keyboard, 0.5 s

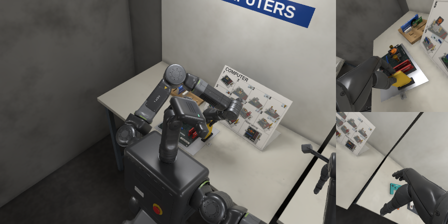R 531 776 486, 0 100 0, 69 0 73, 96, tips 15 -12 123, 21 106 124, 4 106 125, -13 107 122, -28 104 102. L 224 997 955, -3 100 7, 76 6 -65, 0, tips 14 -40 124, 24 -54 126, 6 -55 125, -10 -43 56, -22 -42 51. Base. Camera 1110, 0 69 72, 100 -1 0

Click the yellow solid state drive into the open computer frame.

R> w1 L> r8 w1 thumb -5 21 18 index 4 -15 11 middle 1 -11 8
